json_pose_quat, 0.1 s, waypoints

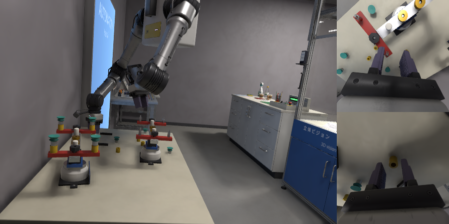R 330 -154 42, 1 0 -100, 34 -94 0, 37. L 146 85 236, -16 35 -92, 91 42 1, 37. Base. Camera 599 1258 439, -45 -87 -18, -89 44 10
{"right": {"position": [0.330, -0.154, 0.042], "rotation": [0.000, 0.985, 0.173, 0.003], "gripper": 0.037}, "left": {"position": [0.146, 0.085, 0.236], "rotation": [0.164, -0.528, -0.826, -0.109], "gripper": 0.037}, "base": [0.000, 0.000, 0.000]}

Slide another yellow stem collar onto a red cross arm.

{"right": {"position": [0.329, -0.154, 0.042], "rotation": [0.002, 0.986, 0.167, 0.000]}, "left": {"position": [0.136, 0.018, 0.214], "rotation": [0.239, -0.436, -0.859, -0.121]}, "base": [0.000, 0.000, 0.001]}
